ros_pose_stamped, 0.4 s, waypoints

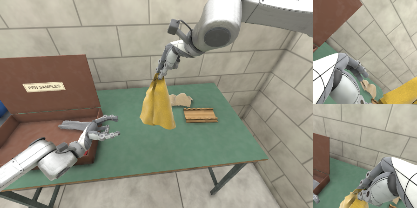R 545 -75 1254, 0 42 -91, 100 1 0, 0, tips 18 45 135, 26 58 137, 9 54 137, -11 47 60. L 515 121 1037, 18 -98 -8, -98 -18 0, 59, tips 12 -13 134, 26 -89 136, 7 -89 135, -11 -43 71. Base. Camera 134 -10 1509, 72 -9 -69, -12 -99 0
right_pose: {position: {x: 0.5452, y: -0.0750, z: 1.2544}, orientation: {x: -0.688, y: -0.693, z: -0.152, w: 0.154}}
right_gripper: {position: 0.0000}
right_thumb: {thumb_x: 0.0175, thumb_y: 0.0449, thumb_z: 0.1348}
right_index: {index_x: 0.0263, index_y: 0.0585, index_z: 0.1367}
right_middle: {middle_x: 0.0086, middle_y: 0.0542, middle_z: 0.1366}
right_ring: {ring_x: -0.0108, ring_y: 0.0468, ring_z: 0.0602}
left_pose: {position: {x: 0.5145, y: 0.1206, z: 1.0371}, orientation: {x: 0.566, y: -0.471, z: 0.521, w: 0.431}}
left_gripper: {position: 0.0593}
left_thumb: {thumb_x: 0.0125, thumb_y: -0.0134, thumb_z: 0.1341}
left_index: {index_x: 0.0259, index_y: -0.0888, index_z: 0.1357}
left_middle: {middle_x: 0.0073, middle_y: -0.0891, middle_z: 0.1350}
left_ring: {ring_x: -0.0108, ring_y: -0.0433, ring_z: 0.0715}
base: {forward: 0.0000, left: 0.0000, turn_left: 0.000}

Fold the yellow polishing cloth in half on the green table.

right_pose: {position: {x: 0.5452, y: -0.0750, z: 1.2544}, orientation: {x: -0.688, y: -0.693, z: -0.151, w: 0.154}}
right_thumb: {thumb_x: 0.0201, thumb_y: 0.0696, thumb_z: 0.1237}
right_index: {index_x: 0.0221, index_y: 0.0430, index_z: 0.1304}
right_middle: {middle_x: 0.0051, middle_y: 0.0407, middle_z: 0.1288}
right_ring: {ring_x: -0.0108, ring_y: 0.0469, ring_z: 0.0602}
left_pose: {position: {x: 0.5270, y: 0.0989, z: 1.0471}, orientation: {x: 0.533, y: -0.508, z: 0.491, w: 0.466}}
left_gripper: {position: 0.0591}
left_thumb: {thumb_x: 0.0119, thumb_y: -0.0133, thumb_z: 0.1341}
left_index: {index_x: 0.0258, index_y: -0.0890, index_z: 0.1357}
left_middle: {middle_x: 0.0073, middle_y: -0.0892, middle_z: 0.1350}
left_ring: {ring_x: -0.0107, ring_y: -0.0431, ring_z: 0.0710}
base: {forward: 0.0007, left: 0.0000, turn_left: 0.000}
